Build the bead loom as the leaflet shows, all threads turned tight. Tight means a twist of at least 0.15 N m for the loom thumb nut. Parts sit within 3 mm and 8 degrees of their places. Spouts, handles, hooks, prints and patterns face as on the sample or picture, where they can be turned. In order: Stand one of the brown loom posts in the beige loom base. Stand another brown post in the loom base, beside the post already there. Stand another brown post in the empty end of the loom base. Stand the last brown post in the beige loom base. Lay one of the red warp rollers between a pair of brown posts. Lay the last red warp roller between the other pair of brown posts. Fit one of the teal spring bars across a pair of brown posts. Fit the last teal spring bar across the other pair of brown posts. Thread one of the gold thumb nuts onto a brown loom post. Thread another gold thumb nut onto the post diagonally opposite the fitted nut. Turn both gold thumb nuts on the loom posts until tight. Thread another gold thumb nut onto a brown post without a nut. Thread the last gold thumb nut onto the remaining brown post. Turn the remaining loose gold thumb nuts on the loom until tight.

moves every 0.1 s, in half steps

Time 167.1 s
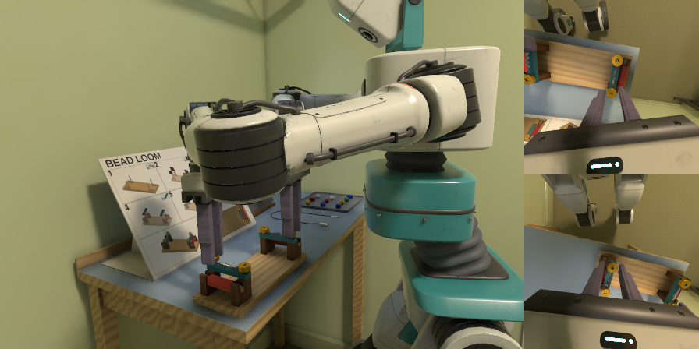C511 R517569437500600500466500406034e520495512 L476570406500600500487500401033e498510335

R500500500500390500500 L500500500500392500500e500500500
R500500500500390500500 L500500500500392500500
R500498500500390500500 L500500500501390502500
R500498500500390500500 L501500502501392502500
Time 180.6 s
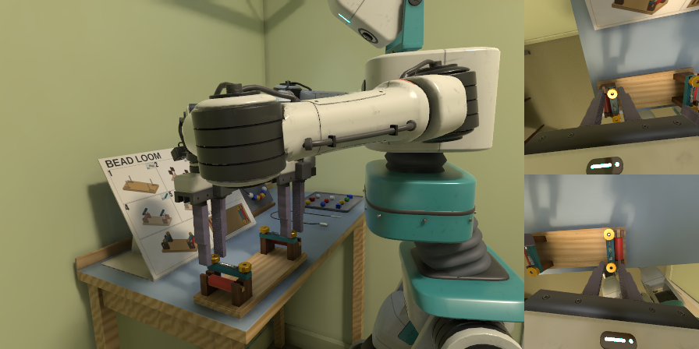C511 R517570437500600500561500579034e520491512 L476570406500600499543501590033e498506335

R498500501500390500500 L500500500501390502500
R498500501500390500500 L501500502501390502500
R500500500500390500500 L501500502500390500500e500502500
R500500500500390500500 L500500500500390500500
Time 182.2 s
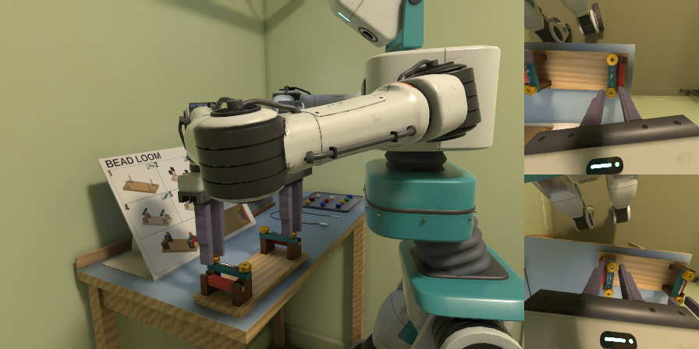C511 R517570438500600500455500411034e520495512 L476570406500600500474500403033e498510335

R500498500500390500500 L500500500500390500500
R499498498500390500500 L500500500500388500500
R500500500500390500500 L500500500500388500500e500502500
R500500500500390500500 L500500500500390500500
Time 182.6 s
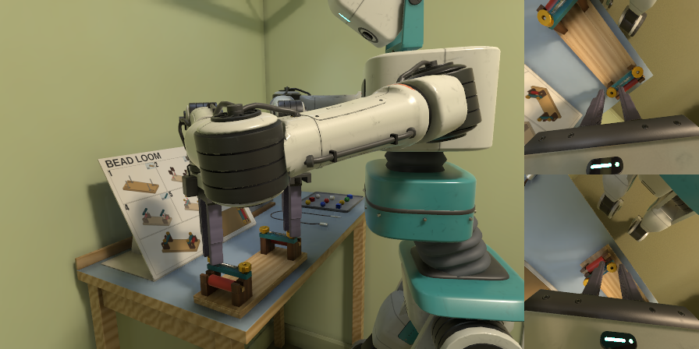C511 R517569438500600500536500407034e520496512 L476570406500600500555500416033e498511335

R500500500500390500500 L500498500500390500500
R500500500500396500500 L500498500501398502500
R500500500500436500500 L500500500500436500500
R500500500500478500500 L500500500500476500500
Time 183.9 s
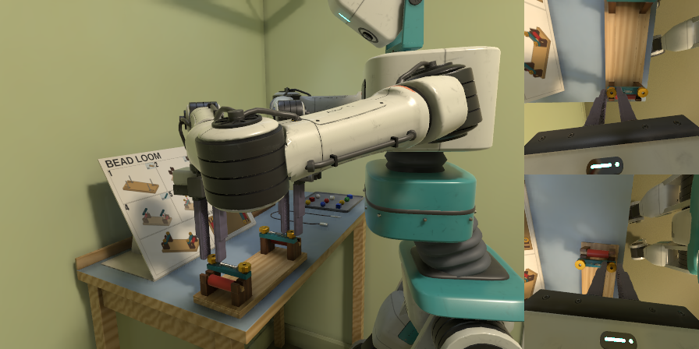C511 R517569437500600500582500443023e520496513 L476569406500600500592500462023e498512335

R500500500502546499500 L500502500500546500500
R500500500500588500500 L500502500500588500500e499490498
R500500500500606500500 L500502500500606500500
R498500501500610500500 L500502500500610500500
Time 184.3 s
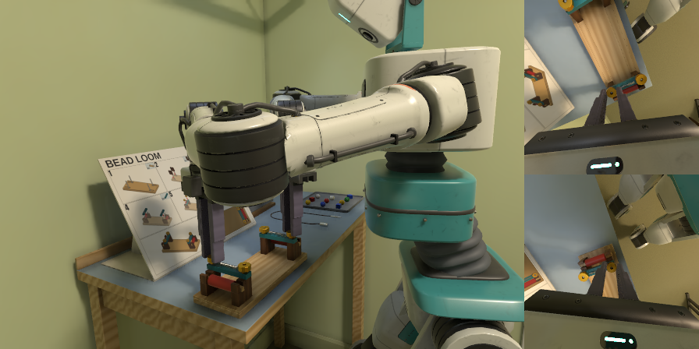C511 R517569437500600500541500409023e520495512 L476570406500600500559500419023e498511335

R498502501500612500500 L500502500500610500500
R500502503501612502500 L500502500500610500500
R500502503501610502500 L500502500500610500500e500492497
R500502503500610500500 L499502498500612500500
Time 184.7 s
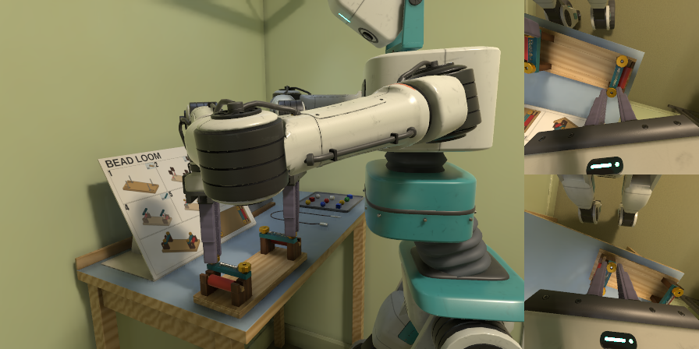C511 R517569437500600500460500408023e520495512 L476570406500600500480500402023e498510335

R500502503500610500500 L500502497499612498500
R500502503500610500500 L500502497497610500500
R500502503500612500500e501488502 L500502497498610501500
R501502504502612499500 L500502497500610500500
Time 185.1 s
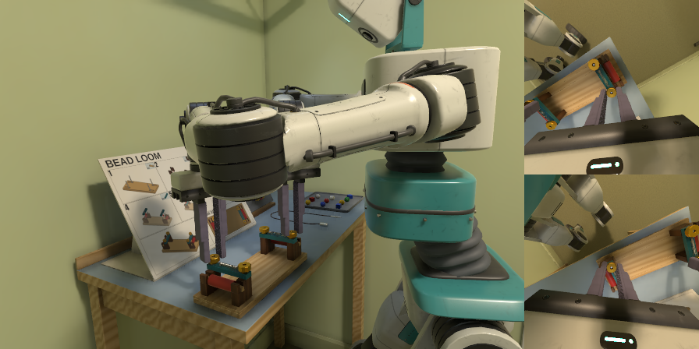C511 R517569437500600499405500468023e520494512 L476570407500600500414500449023e498509335

R501502504502610499500 L500502497498610501500e500490497
R501502504502610499500 L500502497497610500500
R501502504502610499500 L497502497497610500500
R503502503502610499500 L497502497498610501500
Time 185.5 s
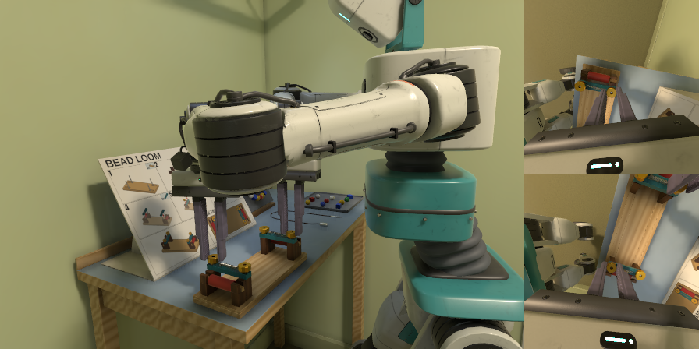C511 R517569437500600499413500549023e520493512 L476570407500600500404500529023e498508335

R503502503502612499500 L497502497500610500500
R503502503502612499500 L497502497500610500500
R503502503502610499500 L497502497498610501500e500492497
R503502503502610499500 L497502497498610501500
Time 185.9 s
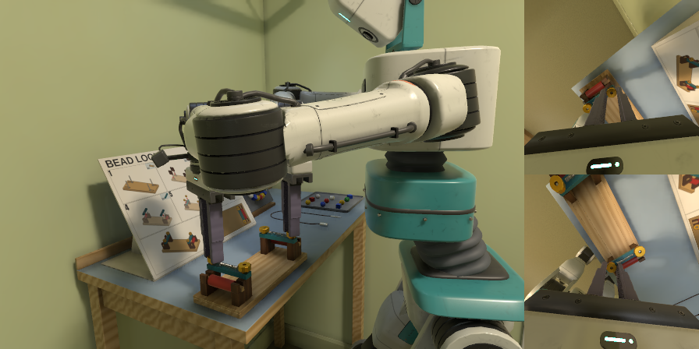C511 R517569437499600500478500597023e520492512 L477570407500600500457500591023e498507335

R503502503502610499500 L497502497498610501500
R503502503500610497500 L496502498500610500500
R504502502499610498500 L496502498500612500500
R504502502500612500500 L496502498498610501500e498492501
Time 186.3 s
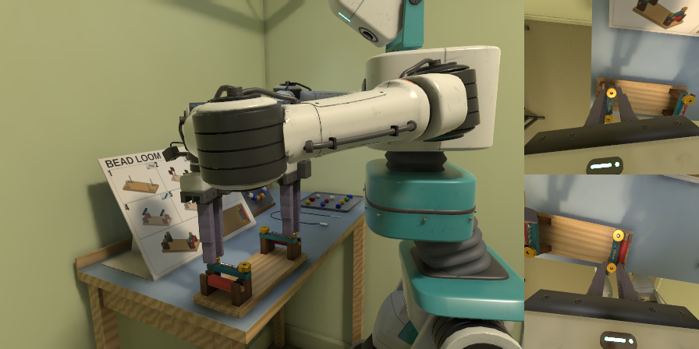C511 R517569437500600500557500582023e520491512 L477570406500600500539500592023e498507335

R503502500502610499500 L497502500498610501500
R503502500502602499500 L497502500500602500500
R503502500500564500500 L497502500500564500500
R503502500499524498500 L497502500501524502500
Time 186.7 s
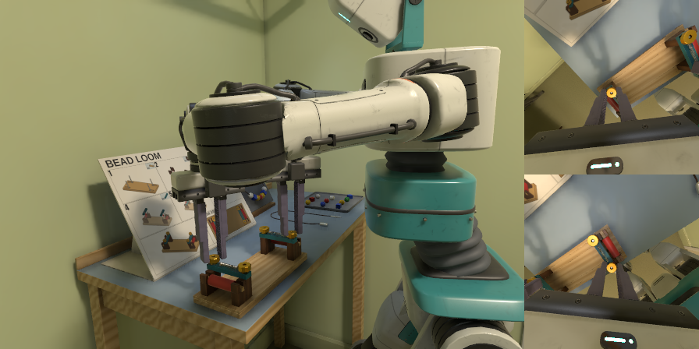C511 R517570437500600500596500527023e520490512 L476570406500600500588500547023e498506335

hold
hold
R503502500502498499510 L497502500500498500510
hold
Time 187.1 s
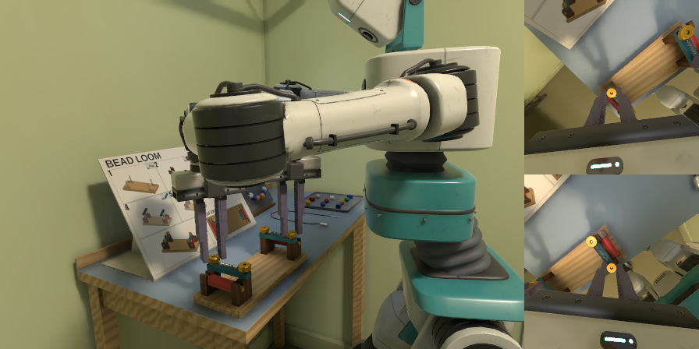C511 R517570437500600500597500525023e520490512 L476570406500600500589500545023e498506334

hold
R500500500
hold
hold
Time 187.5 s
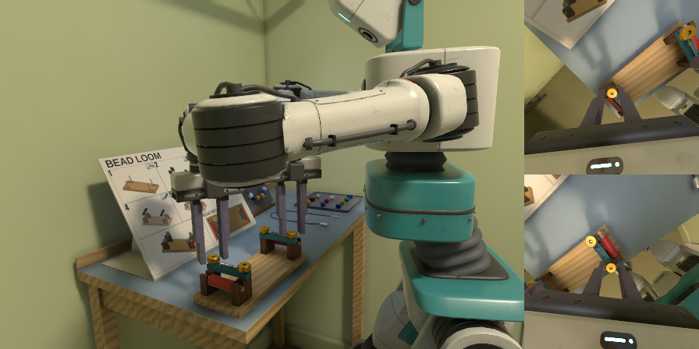C511 R517570438500600500597499526033e520491512 L476570406500600500589500545033e498506334

R500500500500492500500 L500500500498492501500
R500500500500454500500 L500500500498454501500
R500500500500414500500 L500500500500412500500
R500500500500394500500 L500500500501394502500e500496500
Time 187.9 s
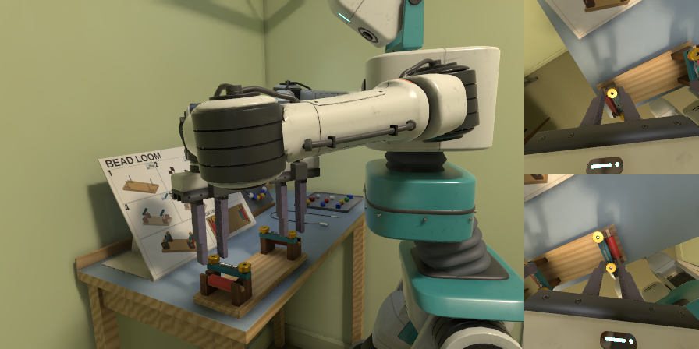C511 R517570438500600501583499556033e520491512 L476570406500600499569501572033e498507335

R500500500500390500500 L500500500501390502500
R500500500499390498500 L501498502500390500500
R500500500499390498500 L500500500500390500500
R498500501500390500500 L500500500500390500500
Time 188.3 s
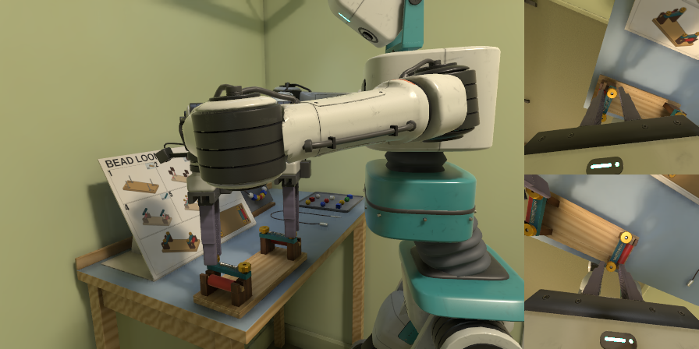C511 R517570438501600500515500599033e520493512 L476570406500600499493501600033e498507335

R500500500498390501500e500498497 L500500500500390500500
R499500498498388501500 L500500500500390500500
R498500501500390500500 L500500500501390502500e500496500
R500502500500390500500 L500500500501390502500
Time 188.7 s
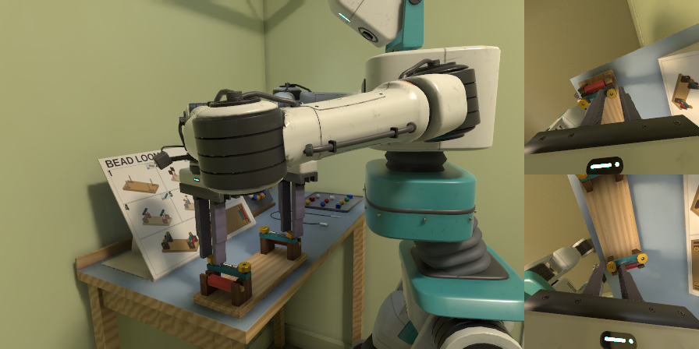C511 R517570438500600500437500577033e520493512 L476570406500600500422500562033e498507335

R502500499500390500500 L500500500500390500500
R500500500500390500500 L500500500500390500500
R500500500500390500500 L500500500500390500500
R500500500500390500500 L500500500500390500500
